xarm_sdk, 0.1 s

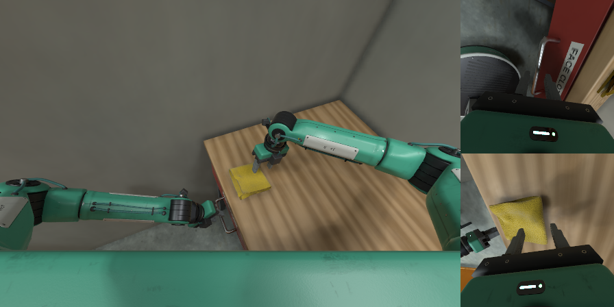R 521 -119 869, -7 16 -98, 39 -90 -18, 55. L 385 51 724, 20 -51 -84, 32 -77 55, 32. Base. Head 0 54. Camera 128 0 1512, 58 0 -82, 0 -100 0
right.set_servo_cartesian([520.9, -118.9, 869.2, -169.8, -0.1, 23.3])
right.set_gripper_position(428)
left.set_servo_cartesian([384.8, 51.2, 723.8, 146.9, 0.7, 22.0])
left.set_gripper_position(246)
base.move(0.0, 0.0, 0.0)
head.move(0.1, 54.5)

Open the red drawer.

right.set_servo_cartesian([521.0, -118.8, 869.2, -169.8, -0.1, 23.3])
left.set_servo_cartesian([386.7, 48.7, 718.9, 146.9, 0.6, 22.0])
